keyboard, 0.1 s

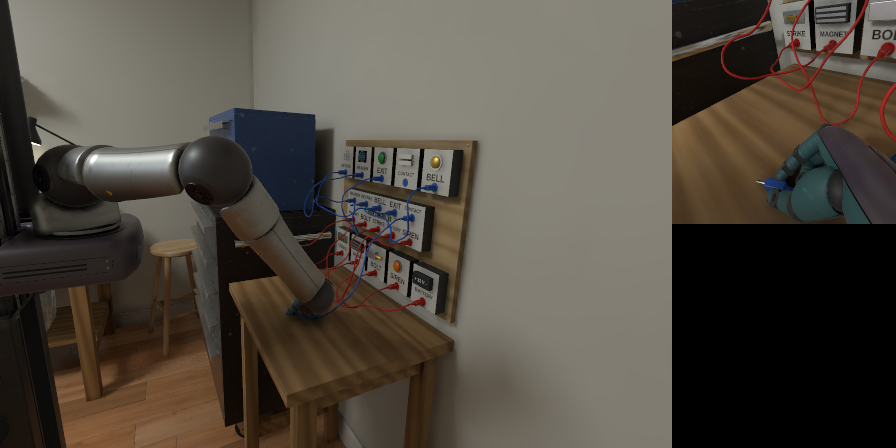R -101 443 841, -60 70 39, 54 0 84, 1, tips 17 36 126, 16 60 126, 6 43 74, -10 40 66, -21 39 59. Base. Camera 456, 1 23 97, 100 -4 0

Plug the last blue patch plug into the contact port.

> x1 thumb 1 7 -1 index 1 -6 -1 ring 0 0 -1 little 0 0 -1
